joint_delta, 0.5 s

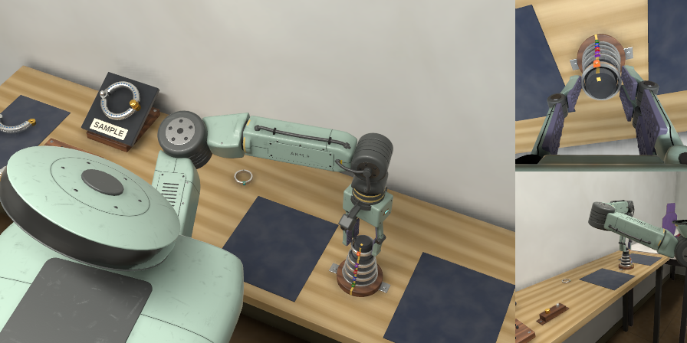R joints -17 111 82 104 -111 -92 -69, 595 -298 950, 1 -1 -100, 36 93 0, 50. Torso joints 618. Base. Camera -472 -446 2246, 66 23 -72, 31 -95 -2

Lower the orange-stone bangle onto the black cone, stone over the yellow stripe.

R496488512520523519489491 B500500500
